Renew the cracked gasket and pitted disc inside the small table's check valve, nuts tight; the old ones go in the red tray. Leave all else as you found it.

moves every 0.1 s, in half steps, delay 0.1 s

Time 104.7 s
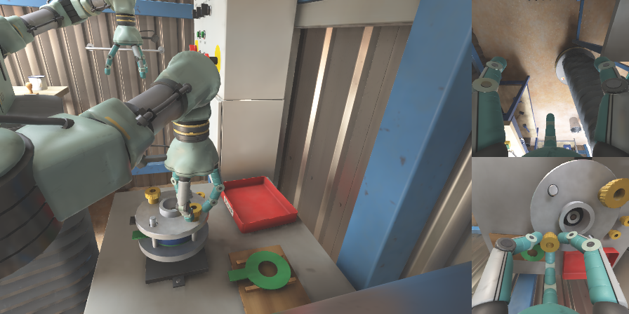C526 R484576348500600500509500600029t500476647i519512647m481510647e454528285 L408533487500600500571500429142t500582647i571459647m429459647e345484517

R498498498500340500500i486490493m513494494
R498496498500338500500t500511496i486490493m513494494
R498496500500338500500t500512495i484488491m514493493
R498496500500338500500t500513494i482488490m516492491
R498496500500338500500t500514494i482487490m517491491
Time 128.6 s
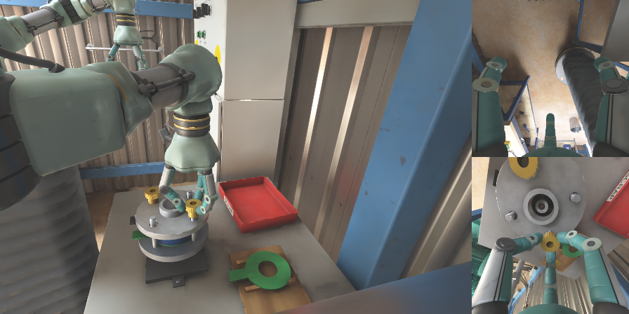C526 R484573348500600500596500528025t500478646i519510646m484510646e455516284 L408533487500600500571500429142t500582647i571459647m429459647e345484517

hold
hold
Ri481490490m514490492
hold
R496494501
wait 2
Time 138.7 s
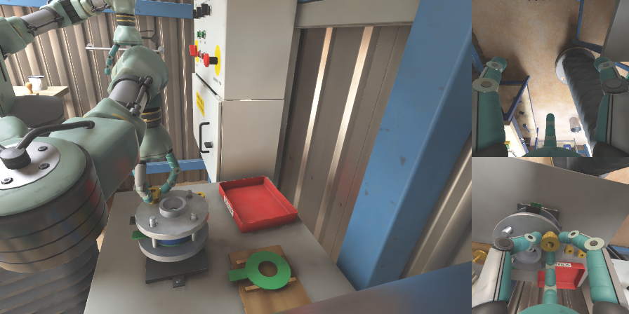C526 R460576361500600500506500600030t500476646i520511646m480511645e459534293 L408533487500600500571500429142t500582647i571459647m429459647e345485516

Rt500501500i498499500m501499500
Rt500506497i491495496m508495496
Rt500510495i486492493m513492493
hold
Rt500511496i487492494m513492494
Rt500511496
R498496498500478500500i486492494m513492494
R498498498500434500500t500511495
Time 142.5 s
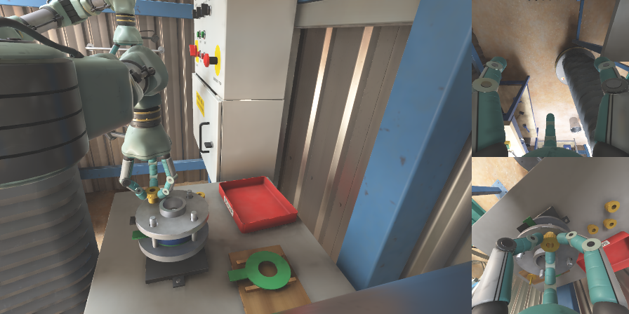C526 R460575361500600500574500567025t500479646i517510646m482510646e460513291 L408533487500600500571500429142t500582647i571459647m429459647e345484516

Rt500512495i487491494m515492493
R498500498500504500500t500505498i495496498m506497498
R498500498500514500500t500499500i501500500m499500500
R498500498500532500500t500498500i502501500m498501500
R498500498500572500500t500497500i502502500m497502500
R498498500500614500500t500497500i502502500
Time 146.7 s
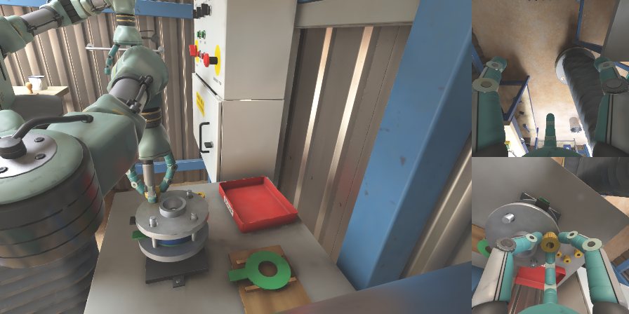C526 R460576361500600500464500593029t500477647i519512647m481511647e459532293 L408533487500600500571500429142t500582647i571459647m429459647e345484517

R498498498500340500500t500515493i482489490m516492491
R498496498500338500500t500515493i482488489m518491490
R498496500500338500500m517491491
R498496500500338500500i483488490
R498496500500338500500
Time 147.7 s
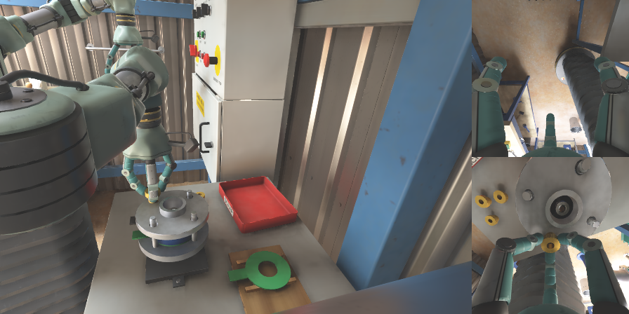C526 R460576361500600500448500415025t500479646i518511646m482510646e460522291 L408533487500600500571500429142t500582647i571459647m429459647e345484517

R498496500500336500500
R498496500500338500500i484487490m517492491
R498496500500338500500
R498496500500338500500
R498496500500338500500
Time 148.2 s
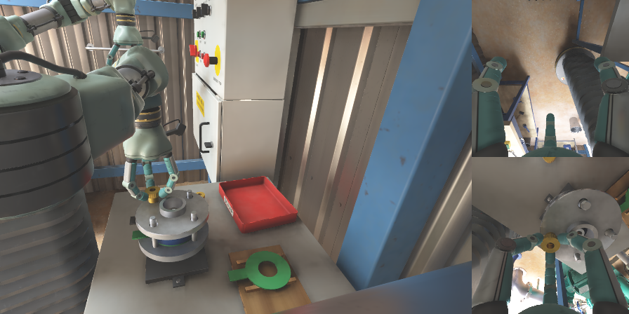C526 R460576361500600500555500416025t500479646i518511646m482510646e460518291 L408533487500600500571500429142t500582647i571459647m429459647e345484517

R498496500500338500500
R498496500500338500500
R498496500500338500500
R498496500500338500500
R498496500500346500500
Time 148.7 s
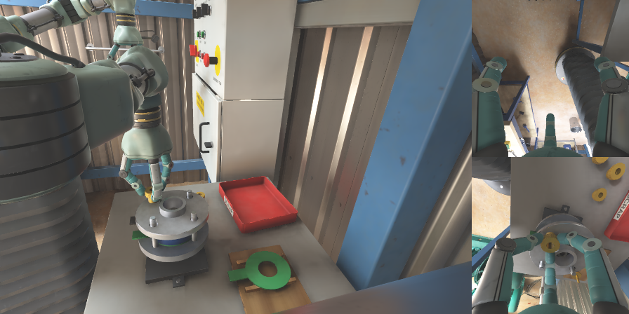C526 R460576361500600500599500513025t500479646i518511646m482510646e460515291 L408533487500600500571500429142t500582647i571459647m429459647e345484517

R498496500500386500500
hold
hold
R496496501500492500500
hold
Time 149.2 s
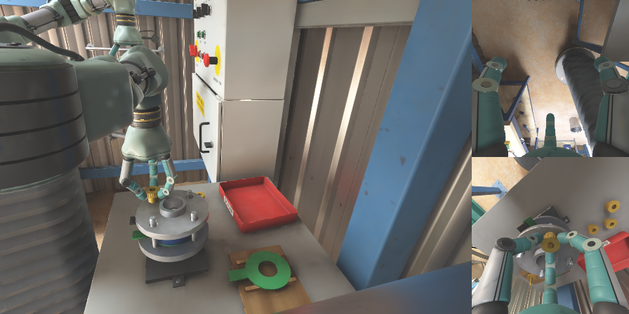C526 R460575361500600500574500567025t500479646i518510646m482510645e460513291 L408533487500600500571500429142t500582647i571459647m429459647e345484517

hold
Rt500507497i491493496m509496496
R496496501500502500500t500499500i499500500m501500500
R496496501500514500500t500498500i501501500m499501500
R496496501500532500500t500498500i502501500m498501500
R498498500500572500500t500497500i503501500m498501500
R498498500500612500500t500498500e505506503
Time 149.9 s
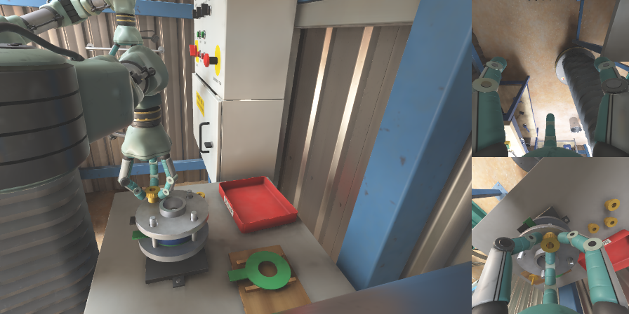C526 R460575361500600500578500563030t500477646i520512646m480512646e460514291 L408533487500600500571500429142t500582647i571459647m429459647e344484517

R498498498500642500500
R498498498500656500500
R498496498500660500500m499500500
R498496500500662500500t500499500i501501500m498501500
R498496500500662500500
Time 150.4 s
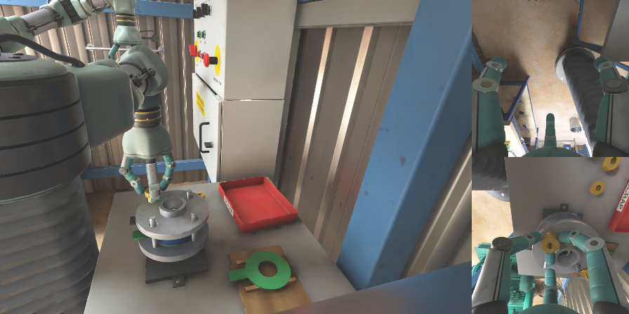C526 R460575361500600500597500477034t500475646i522512646m479512646e460516291 L408533487500600500571500429142t500582647i571459647m429459647e344484517

R498498500500662500500i502501500m498501500
R498498498500662500500t500499500
R498498498500662500500m499501500
R498496498500662500500
R498496500500662500500
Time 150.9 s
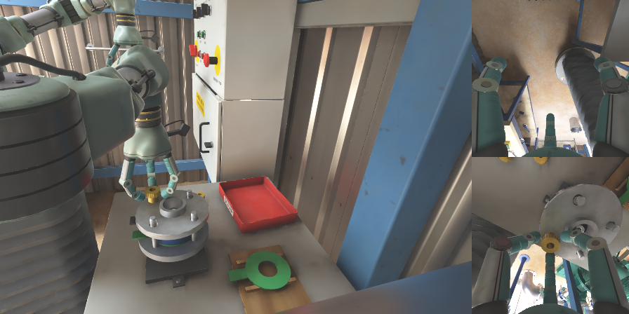C526 R460575361500600500522500402038t500473646i524513646m477513646e460519291 L408533487500600500571500429142t500582647i571459647m429459647e344484516

R496496501500662500500
R496498501498662500500e504516509
R498498500498662500500
R498498500498662500500
R498498500500662500500
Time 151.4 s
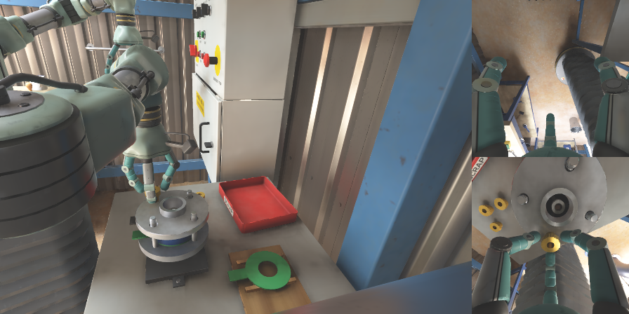C526 R460575361500600500421500438038t500473646i524514646m476514646e460523291 L408533487500600500571500429142t500582647i571459647m429459647e344484516

R498498498500662498500
R498496498500662498500
R498496498500662500500
R498496500500662500500
R498498500500662500500
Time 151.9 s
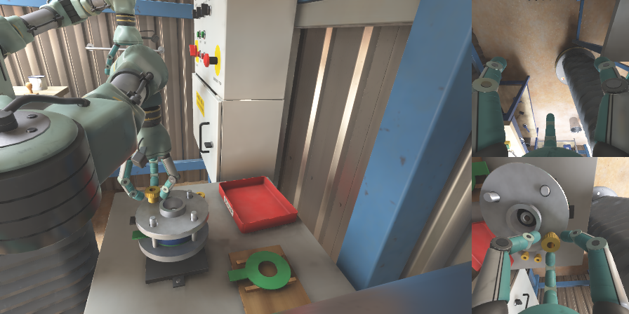C526 R460575361500600500410500544038t500473646i524514646m476514646e460527292 L408533487500600500571500429142t500582647i571459647m429459647e344484516

R498498500500662500500
R498498500500654500500
R498498498500612500500
R496498499500564500500
hold
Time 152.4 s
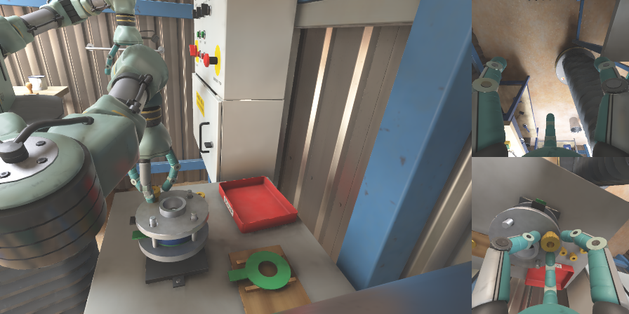C526 R460575361500600500494500600038t500473646i524514646m476514646e459533293 L408533487500600500571500429142t500582647i571459647m429459647e344484516

R496496501
hold
hold
R498498500500498500500t500504500i496498500m504498500
R498498498500494500500
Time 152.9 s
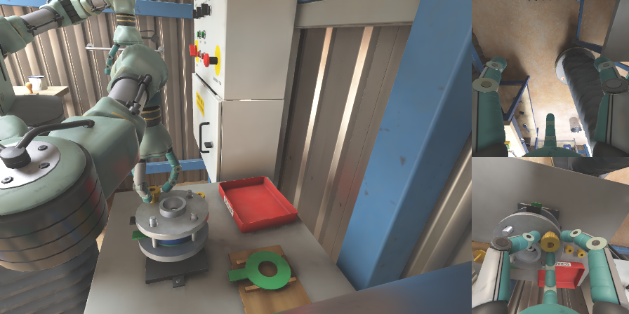C526 R460575361500600500506500600038t500473646i524513646m476514646e459533293 L408533487500600500571500429142t500582647i571459647m429459647e344484516

R498498498500486500500i496498500
R498498498500470500500t500504500i496498500m504498500
R498496500500430500500i496498500m504498500
R498496500500388500500t500499500i496498500m504498500
R498496500500358500500t500504498i494496497m506497497
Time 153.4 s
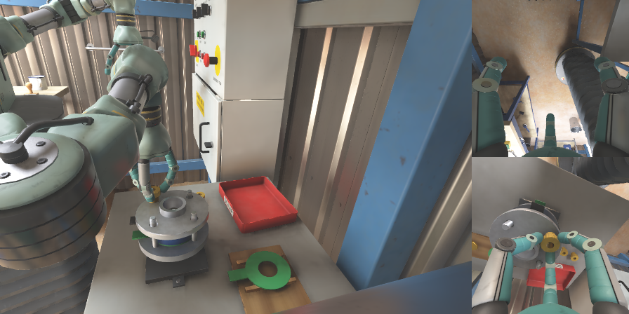C526 R460575361500600500482500598028t500478647i519512647m481511647e459532293 L408533487500600500571500429142t500582647i571459647m429459647e344484516

R498498500500344500500t500510496i488492493m512494494
R498498498500340500500t500511496i488491493m513494494
R498496498502338500500t500512495i487490492m514493493
R498496498502338500500t500512495i485489491m515492492
R498496500500338500500t500514494i483488490m517491491
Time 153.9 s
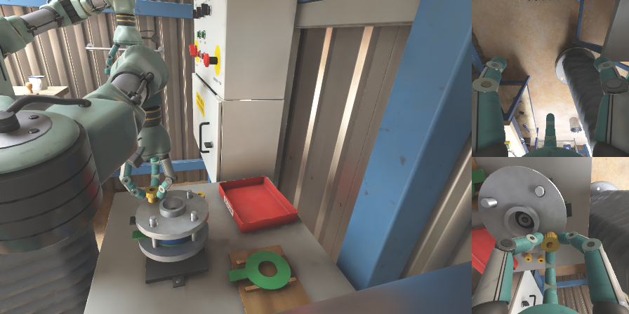C526 R460575361500600500405500531026t500479646i518511646m482510646e460527292 L408533487500600500571500429142t500582647i571459647m429459647e344484516

R498496500500338500500
R498496500500338500500t500513494
R498496500500338500500i484487490
R498496500502338500500
R498496500502338500500
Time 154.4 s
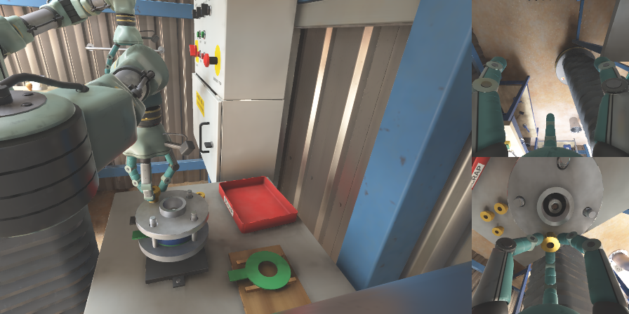C526 R460575361500600500431500428025t500479646i518511646m482510646e460522292 L408533487500600500571500429142t500582647i571459647m429459647e345484516

R498496500500338500500
R498496500500338500500
R498496500500338500500
R498496500500338500500
R498496500500338500500
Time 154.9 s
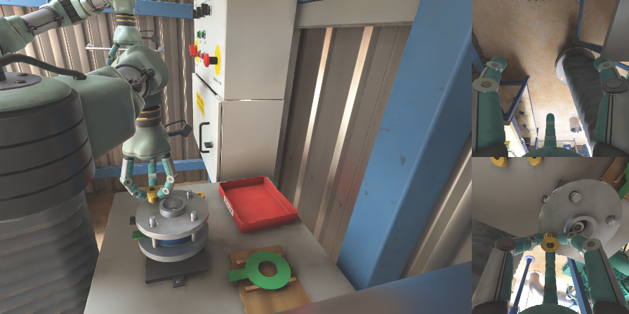C526 R460575361500600500535500406025t500479646i518511646m482510646e460519291 L408533487500600500571500429142t500582647i571459647m429459647e345484516

R498496500500338500500
R498496500500338500500
R498496500500338500500
R498496500500336500500e502478502 Le502500500
R498496500500336500500
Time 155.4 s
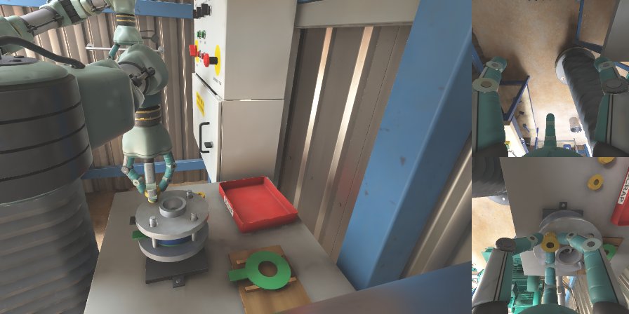C526 R460575361500600500600500490025t500479646i518511646m482510646e460516291 L408533487500600500571500429142t500582647i571459647m429459647e345484516

R496496501500346500500
R496496501500388500500
R496496501500436500500
Rt500509496i490490494m512495494
hold
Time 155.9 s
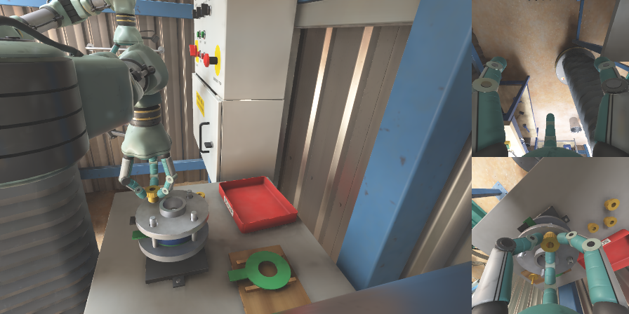C526 R460575361500600500575500566025t500479646i518510646m482510646e460512291 L408533487500600500571500429142t500582647i571459647m429459647e344484516

hold
Rt500510496i489490494
Rt500505498i494495497m506497497
Rt500499500i499500500m500499500
R496496501500508500500t500498500i501501500m499501500
R498498500500520500500t500497500i502501500m498501500
R498498498500552500500t500497500i503501500m498502500
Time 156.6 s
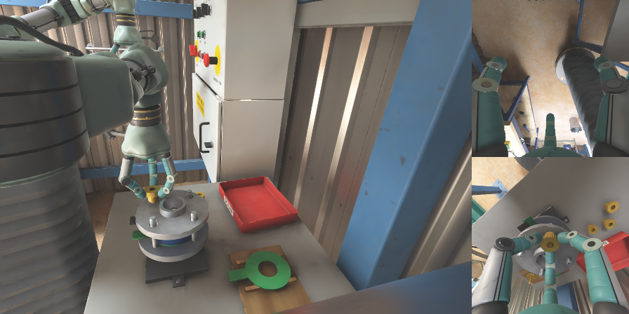C526 R460575361500600500574500567029t500477646i519511647m481511646e460512291 L408533487500600500571500429142t500582647i571459647m429459647e344484516

R498498498500594500500t500498500
R498498498500630500500
R498498500500650500500i502501500m498501500
R498498500500658500500t500499500i502501500m498501500
R498496500500660500500i502501500m498501500
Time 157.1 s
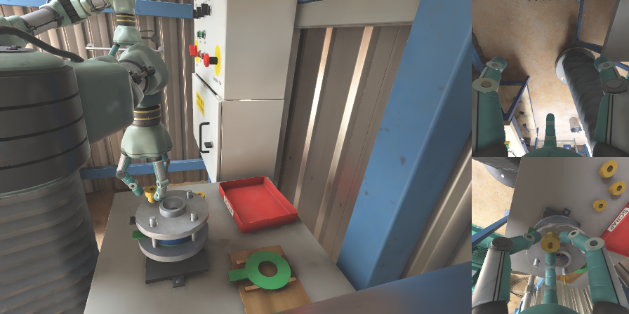C526 R460575361500600500599500510034t500474646i522512647m479513646e460514291 L408533487500600500571500429142t500582647i571459647m429459647e344484516

R498496500500662500500i501501500
R498496500500662498500m499500500
R498498498500662498500
R498498498500662500500t500499501e501512504
R498498498500662500500
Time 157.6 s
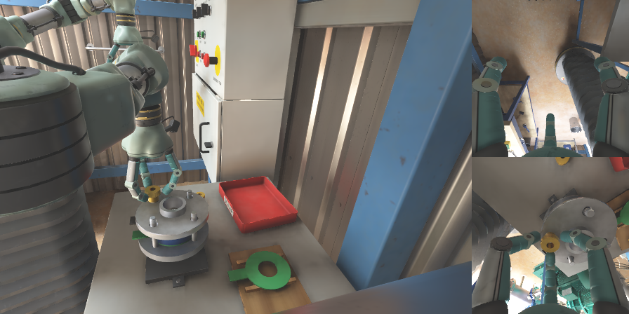C526 R460575361500600500553500415038t500473646i523513647m477514646e460518291 L408533487500600500571500429142t500582647i571459647m429459647e344484516

R498498500500662500500
R498498500500662500500
R498498500500662500500
R498498500500662500500
R496498501500662500500
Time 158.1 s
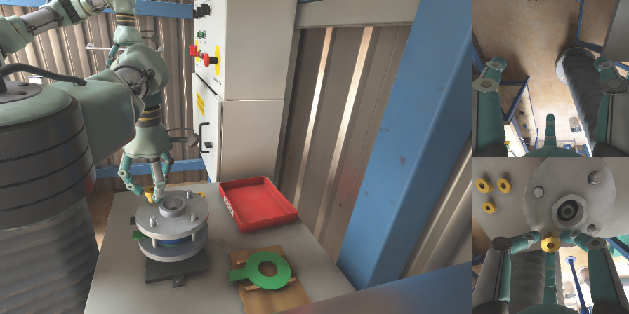C526 R460575361500600500446500416038t500472647i523514647m477513646e460521291 L408533487500600500571500429142t500582647i571459647m429459647e344484516

R496496499500662500500
R496496499500662500500
R498496500498662500500
R498498500498662500500
R498498500500662500500
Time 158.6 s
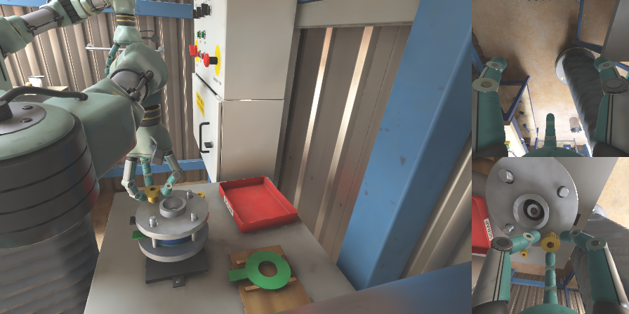C526 R460575361500600500401500512038t500472647i523514647m477513646e460525292 L408533487500600500571500429142t500582647i571459647m429459647e344484516

R498498498500662500500
R498498498500662500500
R498498498500662500500
R498498500500636500500
R498498500500588500500
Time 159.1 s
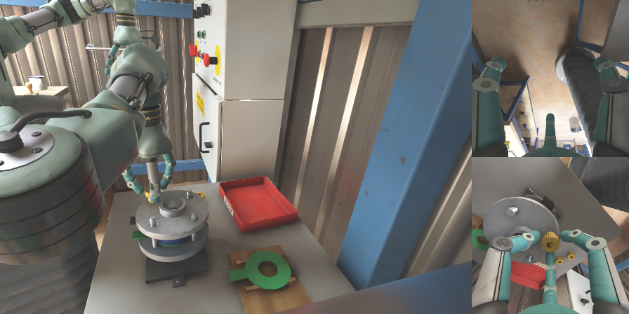C526 R460575361500600500468500595038t500472647i523514647m477513646e459531293 L408533487500600500571500429142t500582647i571459647m429459647e344484516

hold
hold
hold
hold
Rt500505500i496498500m503498500
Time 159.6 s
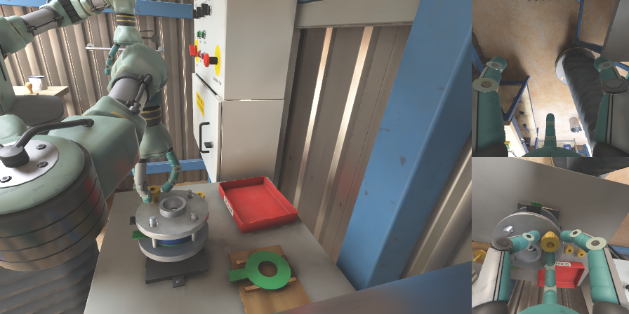C526 R460575361500600500506500600038t500472647i523514647m477513646e459533293 L408533487500600500571500429142t500582647i571459647m429459647e344484516

R498496498500494500500t500506500m504498500
R498496498500484500500t500506500i496498500m504498500
R498498498500468500500t500506500i496497500m504498500
R498498500500430500500t500501499i496497500m504498500
R498498500500390498500t500504498i496497498m504498498
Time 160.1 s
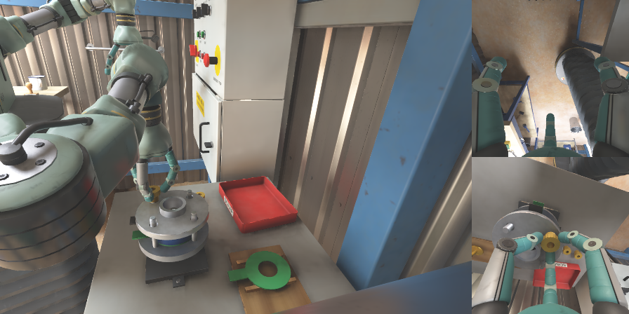C526 R460575361500600500495500600029t500478648i520512647m480511647e459533293 L408533487500600500571500429142t500582647i571459647m429459647e344484516

R498498500500360500500t500510495i489494494m510494494
R498496500500344500500t500516493i483490490m517491491
R498496500500340500500t500516493i482488490m518491491
R498496500500338500500i483488490
R496496501502338500500
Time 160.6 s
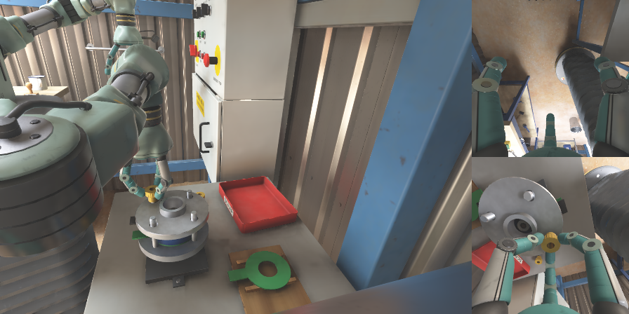C526 R460575361500600500415500552025t500480646i518512646m482510646e460528292 L408533487500600500571500429142t500582647i571459647m429459647e344484516

R496494501502338500500
R498494500502338500500
R498496500500338500500
R498496500500338500500
R498496500500338500500
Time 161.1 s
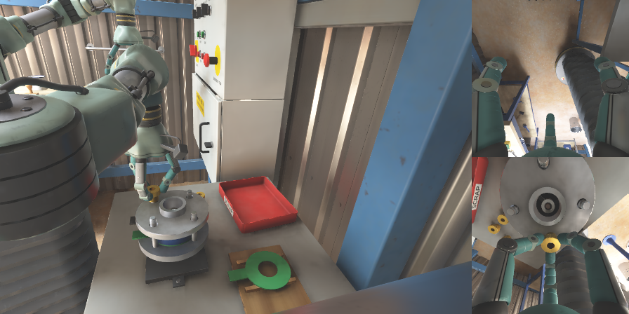C526 R460575361500600500416500445025t500480646i518511646m482510646e460523291 L408533487500600500571500429142t500582647i571459647m429459647e344484516

R498496498500338500500
R498496498502338500500
R498496498502338500500
R498496500500338500500
R498496500500338500500
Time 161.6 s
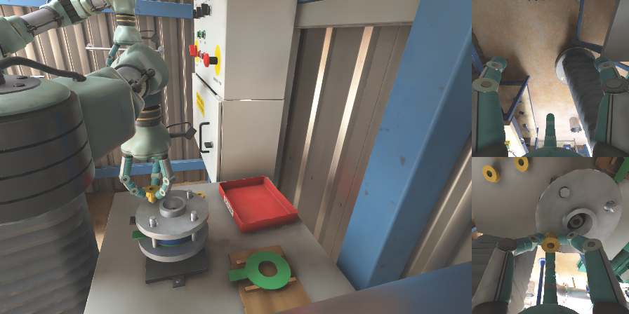C526 R460575361500600500513500401025t500480646i518511646m482510646e460519291 L408533487500600500571500429142t500582647i571459647m429459647e344484516

R498496500500336500500
R498496500500336500500i484487490m518491490e502476502 Le504500499
R498496500502338500500
R498496500502338500500
R498496500500338500500
